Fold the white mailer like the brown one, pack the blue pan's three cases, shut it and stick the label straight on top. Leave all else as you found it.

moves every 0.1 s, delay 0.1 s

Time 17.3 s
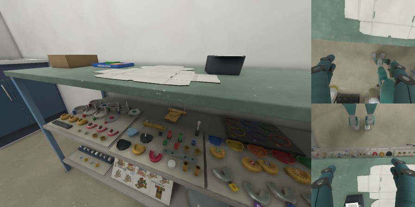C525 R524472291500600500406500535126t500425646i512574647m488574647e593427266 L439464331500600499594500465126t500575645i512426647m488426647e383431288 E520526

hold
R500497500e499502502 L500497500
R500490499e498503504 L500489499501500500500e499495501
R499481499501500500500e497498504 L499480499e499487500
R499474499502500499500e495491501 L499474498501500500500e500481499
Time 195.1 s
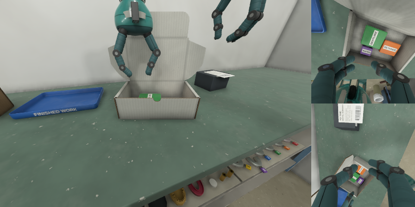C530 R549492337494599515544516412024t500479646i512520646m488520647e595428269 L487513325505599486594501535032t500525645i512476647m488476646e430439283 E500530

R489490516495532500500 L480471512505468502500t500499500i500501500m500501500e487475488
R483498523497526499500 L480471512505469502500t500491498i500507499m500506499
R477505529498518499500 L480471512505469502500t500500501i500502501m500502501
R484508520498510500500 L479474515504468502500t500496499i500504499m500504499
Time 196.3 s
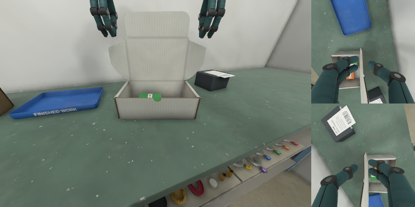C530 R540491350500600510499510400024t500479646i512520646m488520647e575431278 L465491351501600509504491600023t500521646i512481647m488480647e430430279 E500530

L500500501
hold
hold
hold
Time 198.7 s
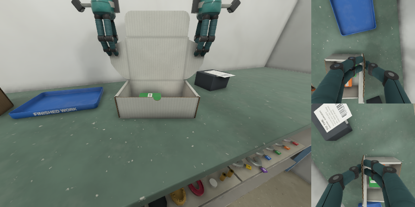C530 R538505350500600506501506400000t500493645i512507646m488507646e575438281 L464506350500600507500493600000t500508644i512494646m488493646e429434282 E500530

Le491513503
L499500501e490516504
Le490518504
Le491517503
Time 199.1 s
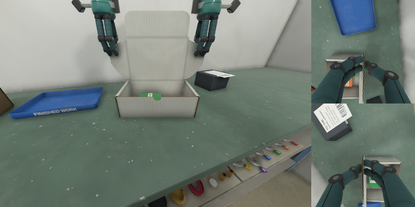C530 R538505350500600506501506400000t500493645i512507646m488507646e575438281 L464506350500600506500494600000t500508644i512494646m488493646e425441283 E500530

Le493518503
L499500500e494519503
Le495519503
L499501500500499500500e496519503
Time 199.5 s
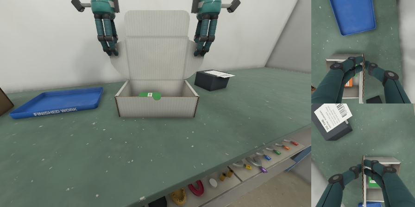C530 R538505350500600507501507400000t500493645i512507646m488507646e575438281 L464506351500600507500493600000t500508644i512494646m488493646e422449285 E500530

Le497520503
Le499520503
Le500520503
Le502520502
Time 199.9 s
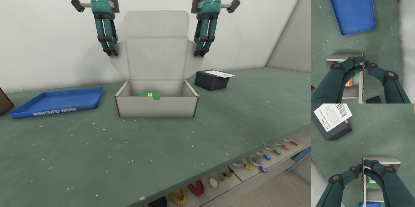C530 R538505350500600506501506400000t500493645i512507646m488507646e575438281 L464506350500600507500493600000t500508644i512494646m488493646e422457286 E500530

L499500500e503519502
R501500500e504505501 Le502511501
Re508513503
Re510516503
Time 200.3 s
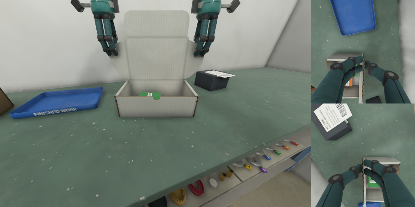C530 R538505350500600506501506400000t500493645i512507646m488507646e576441282 L464506350500600507500493600000t500508644i512494646m488493646e423463286 E500530

Re509518503
Re507519503
Re506519502
Re504520503
